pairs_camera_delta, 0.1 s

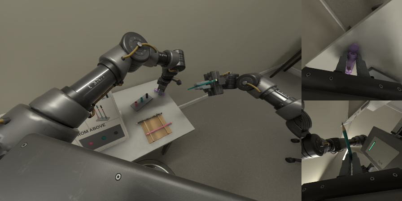R 211 -64 452, -93 17 -32, 19 98 -5, 6. L 73 -59 727, -17 55 82, -42 71 -57, 23. Base. Head 14 52. Camera 549, 0 -62 -78

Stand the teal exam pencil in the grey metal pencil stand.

R: position x=+0 y=+0 z=+0 grip=-6 | L: position x=+0 y=+1 z=+0 rotation rx=+0.0 ry=+0.1 rz=+0.0 grip=-23 | base forward=+0 left=+0 turn_left=+0.0
